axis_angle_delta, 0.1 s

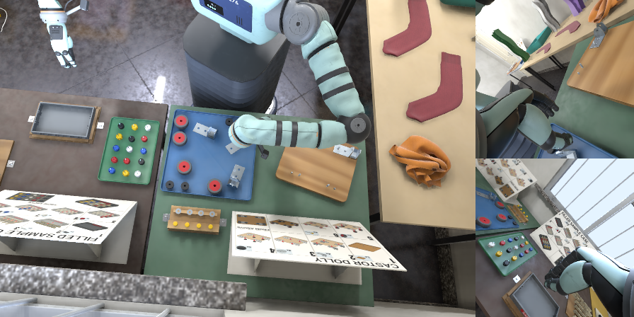R 470 -299 219, 14 10 -98, 81 57 17, 0, tips 12 34 104, 18 42 105, 4 41 105. L 296 270 80, 0 0 -100, 99 -12 0, 44, tips 13 -11 104, 18 -67 105, 3 -67 106. Base. Camera 731 373 1065, -31 -12 -94, -52 85 6

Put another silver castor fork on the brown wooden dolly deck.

right position: 0.0 0.0 0.0; rotation: 0.90 -0.31 0.31 0.1; thumb: 0.0 0.4 -0.1; index: 0.0 -0.3 -0.1; middle: 0.0 -0.1 0.0
left position: 1.4 -3.0 -0.3; rotation: 0.00 0.01 -1.00 11.0; gripper: 4.4; thumb: 0.0 0.1 0.0; index: 0.0 0.0 0.0; middle: 0.0 0.0 0.0
